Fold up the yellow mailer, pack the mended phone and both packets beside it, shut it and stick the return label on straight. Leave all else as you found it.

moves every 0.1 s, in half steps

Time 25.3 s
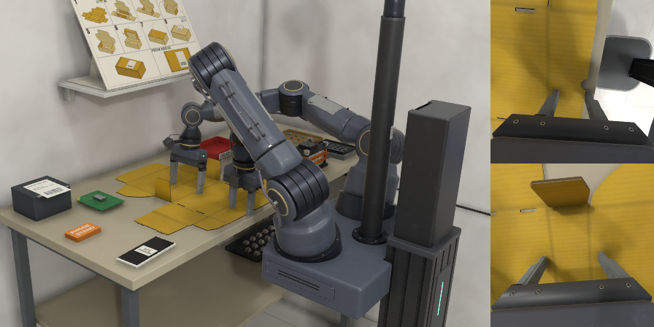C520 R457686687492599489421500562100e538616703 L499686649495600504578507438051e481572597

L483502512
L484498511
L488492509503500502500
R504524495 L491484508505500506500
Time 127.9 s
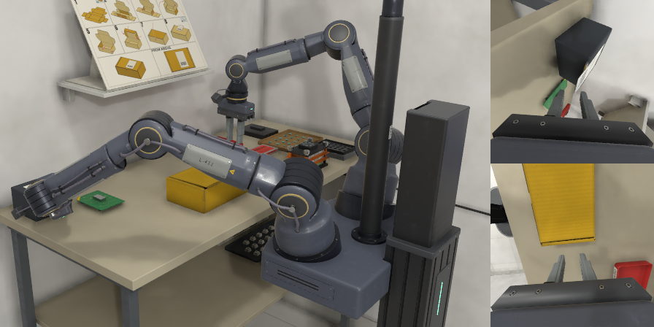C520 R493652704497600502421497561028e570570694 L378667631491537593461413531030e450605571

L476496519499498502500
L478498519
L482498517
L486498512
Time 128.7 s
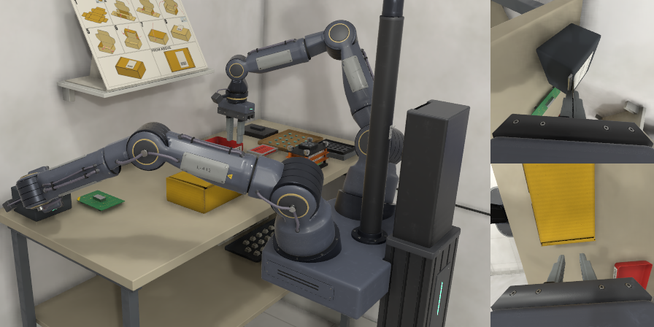C520 R493652704497600502421497561028e570570694 L371665636490537593461413530000e448612574

L504498498
hold
hold
hold
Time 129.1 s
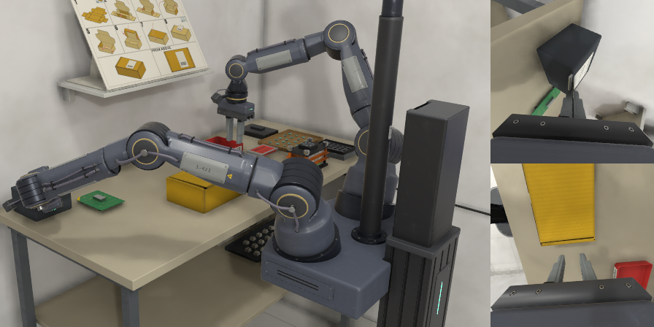C520 R493652704497600502421497561028e570570694 L371665636490537592461413531000e449611574

L516486489
L528472479e512452497
L541456469
L553448467
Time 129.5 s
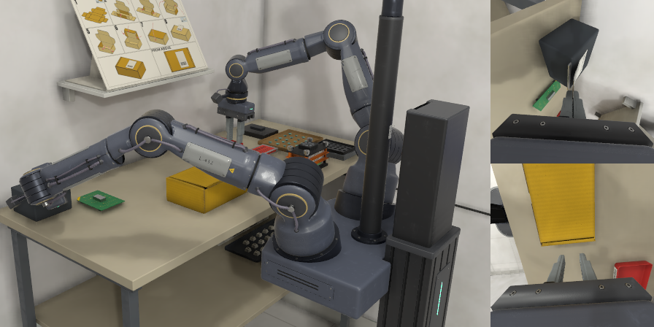C520 R493652704497600502421497561028e570570694 L376660632490537592461413531000e451602573

L566450472502500501500
L579460485502500504500
L593474500505502506500
L596490512507502508500
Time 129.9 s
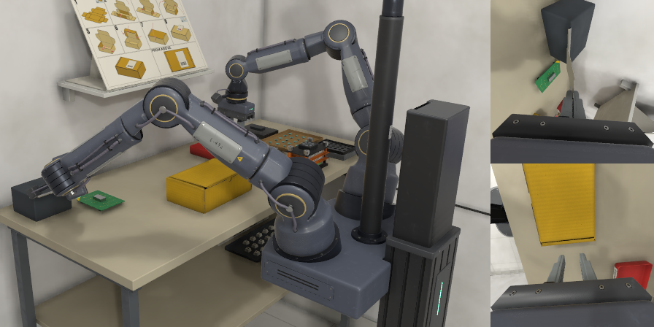C520 R493652704497600502421497561028e570570694 L392652629489535593463412529000e460583568

L597498521508500509500e536452492
L599498522507500510500e535458494
L600500520506500509500e532464491
L600500520506500509500
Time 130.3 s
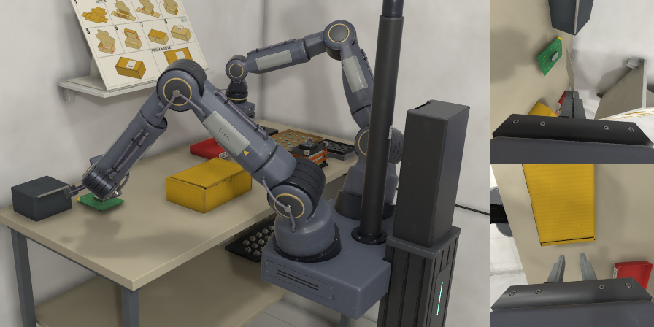C520 R493652704497600502421497561028e570570694 L413652633486529595469408524000e468574565

L599498522508502509500
L598500519508502509500
L598500519507500510500
L596498520507500510500
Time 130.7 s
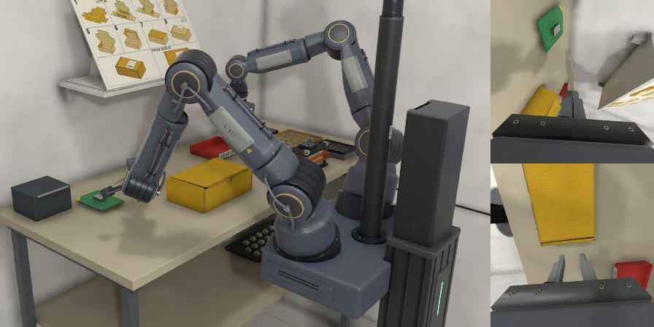C520 R493652704497600502421497561028e570570694 L433652638484523596476405519000e473569563

L597498521507500508500
L598500519507500508500
L597500521507500510500
L596500525507502510500
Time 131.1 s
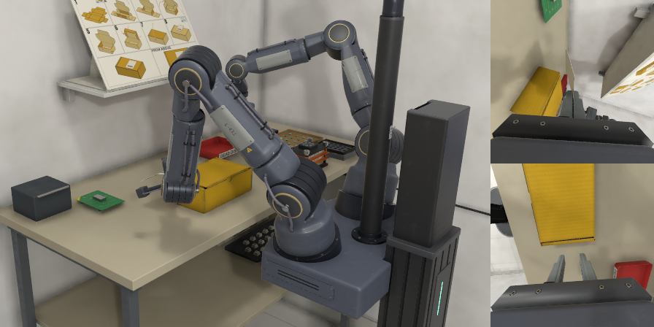C520 R493652704497600502421497561028e570570694 L454653642482517597482402513000e474568565

L589500538505502506500
L583502553504500505500
L572504567
L563504575
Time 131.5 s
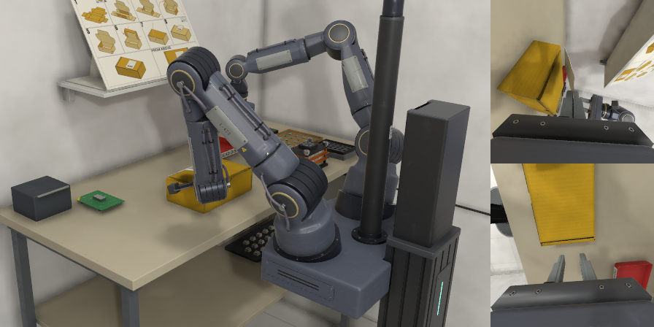C520 R493652704497600502421497561028e570570694 L471653653482513597487402511000e473571576

L558504579
L558506579
L555512574
L547518563
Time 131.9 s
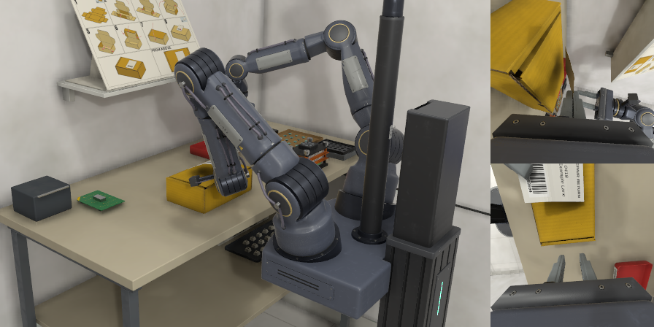C520 R493652705497600502421497561028e570570694 L483655670482513597487402511000e475574592

L531532541
L516542519
L505538504
L501526498
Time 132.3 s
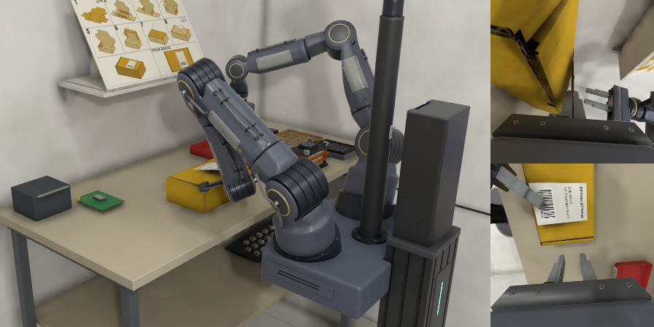C520 R493652705497600502421497561028e570570694 L487663676482513597486402511000e474582603

L502514497
hold
hold
R486502485
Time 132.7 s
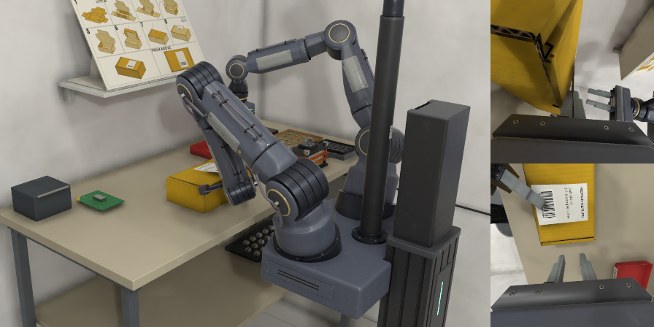C520 R493652704497600502421497561028e570570694 L487664676482512598487401510000e474584604

R471504468
R456508452
R445510441
R439514434
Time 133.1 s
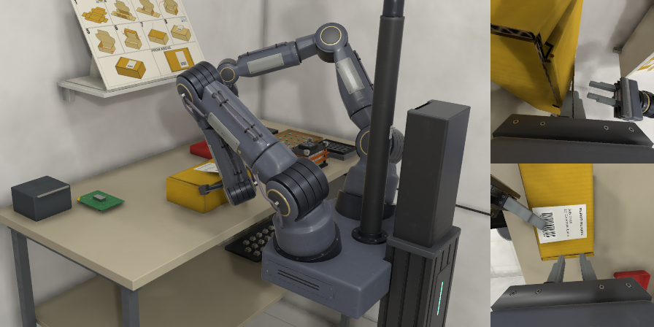C520 R485654695497600502421497561028e561572692 L487664676482513598487401510000e474584604

R446518439
R461530455 L501506498
R476542475
R490542490e481522508
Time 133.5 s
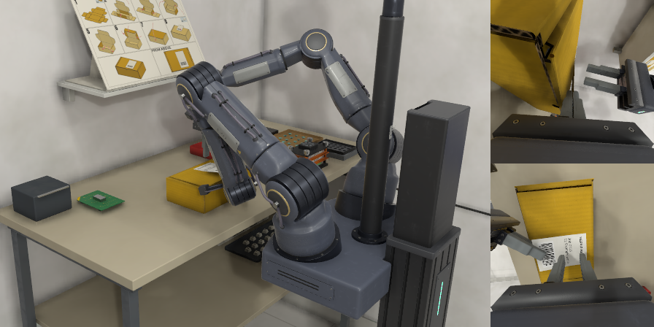C520 R475661686497600502421497561028e551576689 L487664676482512598487401510000e474584605

R500534497
R503528500
R503520500
R503518500
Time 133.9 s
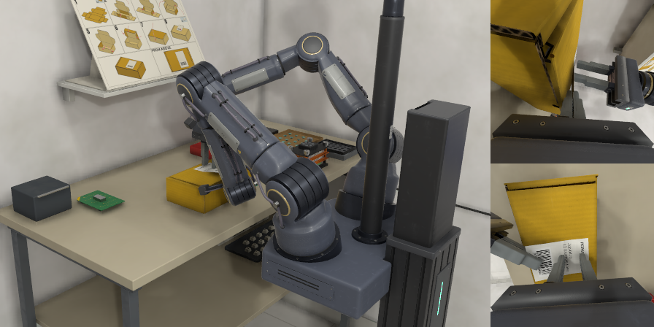C520 R475666685497600502421497561028e549579691 L487664676482513597487401510000e474584604

R503522500 L501504498500500500514
hold
L501500498
L501498498
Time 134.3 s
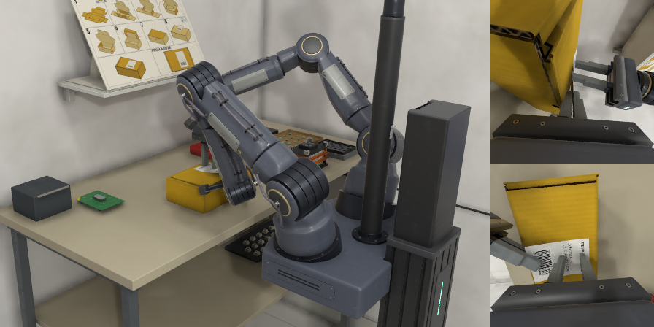C520 R475667685498600501421497561028e549579691 L487663676482512598487401510009e474584604

R500516500 L502504497
hold
L502506494
L505504476
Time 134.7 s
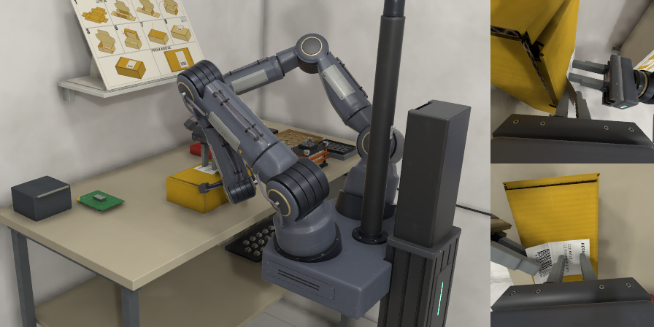C520 R475667685498600501421498561029e549579691 L487663676482512598487401510012e474583604

L508498453
L503492427496500495500
R502512501 L492482414495500494500
R503502500 L477466418493500492500
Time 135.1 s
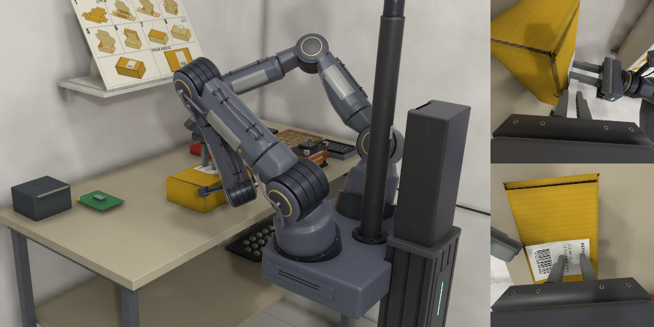C520 R475667685498600501421498561029e549579691 L487661664482514597485402512014e472579596

R505490496 L464458422493500490500
R517480488 L458456426491500488500
R528476479 L460458430491500488500
R535486474 L466464439493500492500
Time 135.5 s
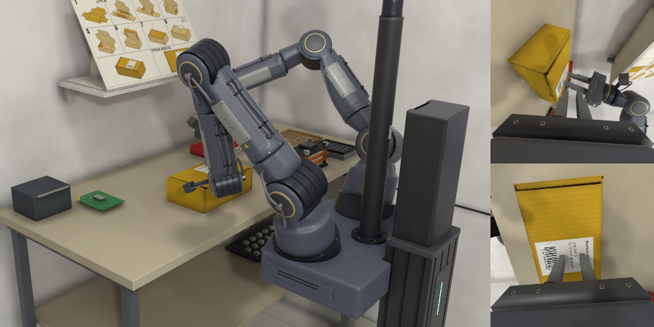C520 R478664683497600502421497561028e552576690 L479652648483522596477404518014e479564571

R532500477 L473474452495500494500
R521512486 L480482467496500495500
R512518494 L487486478498500496500
R505520496 L494494488
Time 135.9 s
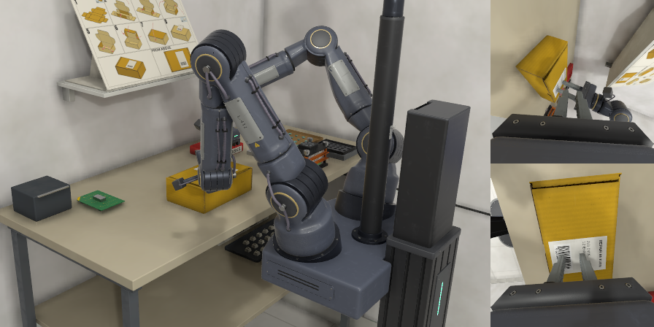C520 R483666679497600502421497561028e555574690 L474648640484525596473406520014e487559559

R503518500
R501516498
R501520498
hold
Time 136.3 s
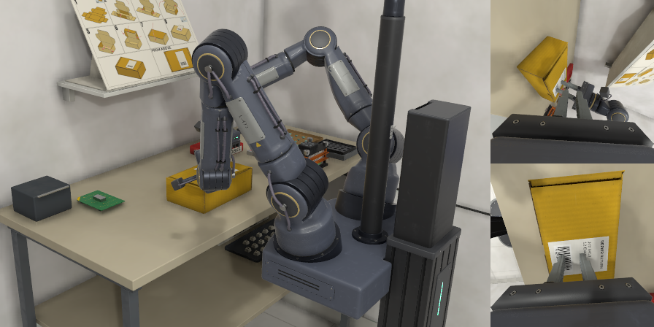C520 R483667679497600502421497561028e554574690 L474647639484525596473406520014e487559559

R501522498
hold
hold
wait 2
L498498499
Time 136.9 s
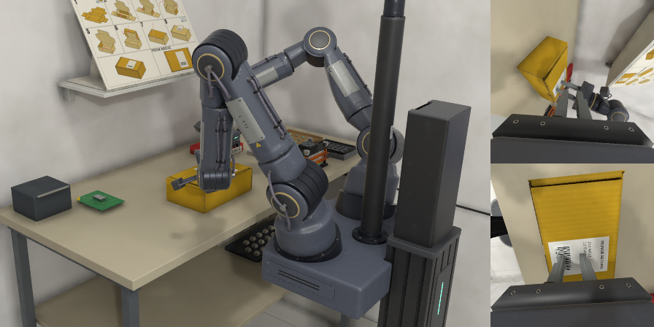C520 R483667679498600501421497561028e554574690 L474647639484525596473406520014e487559559

hold
hold
hold
R501498498 L491490486498500499540
R504472501502500501532 L479482472498500499540
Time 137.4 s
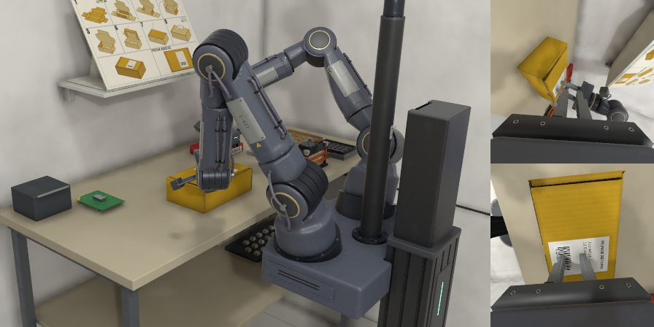C520 R483667679498600501421498561028e554574690 L473647638485525595473406521014e488558557

R516442515 L473474459500500500540
R531426531 L476474459502500501540
R552434554500500500500 L481480468499500502540
R564450568498500499500 L486488479499500502532
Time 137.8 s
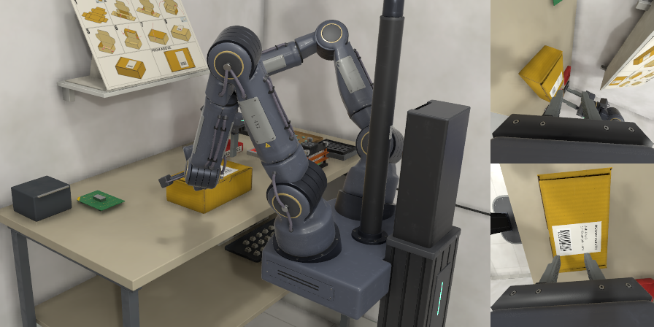C520 R489654686498600502420497561053e564568689 L467642630484525595473406521042e495555550

R569460575497500498500 L493492490
R564466568
R557470558498500499500
R546474545e538496506 L503500500
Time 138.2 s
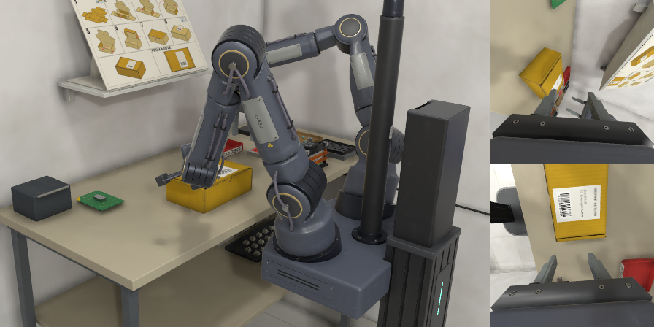C520 R502646700499600500420499561060e577565691 L466641629484526595473406521060e496555549

R535480534500500497500
R523488522
R512494511
hold
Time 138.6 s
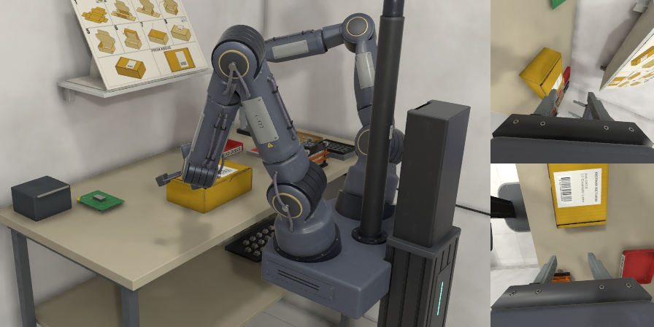C520 R507643706500600500420500560060e582564691 L466641629484526595473406521060e496555549

hold
hold
hold
hold
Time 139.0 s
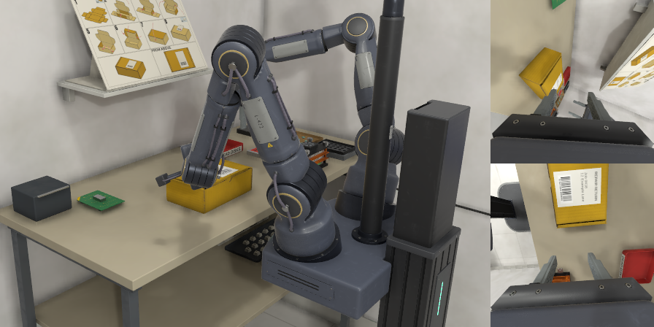C520 R507643706500600500420500561060e582564691 L466641629484526595473406521060e496555549

hold
hold
hold
hold
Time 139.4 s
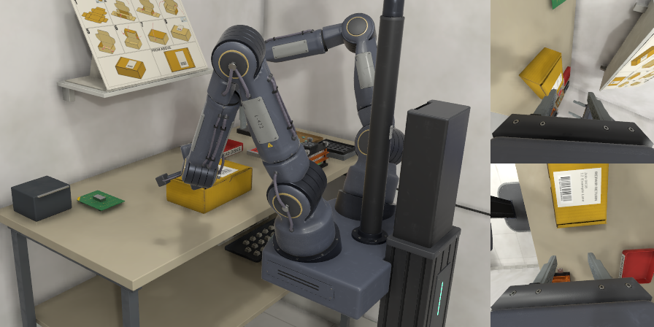C520 R507643706500600500420500561060e581564691 L466641629484526595473406521060e496555549

done
